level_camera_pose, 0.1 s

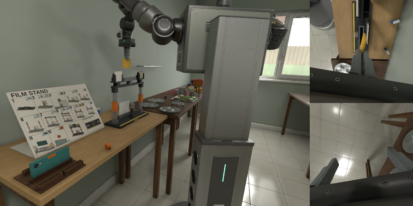R 523 47 1350, 0 100 0, -100 0 -4, 110. L -187 -17 1179, 0 100 -1, -79 0 61, 4. Camera 417, 1 23 97, 100 -4 0
R631512587500600500400500496110 L453496545500600499421500561004

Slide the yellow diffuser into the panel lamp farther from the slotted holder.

R631512588500600500400500496110 L461496557500600499417500556000
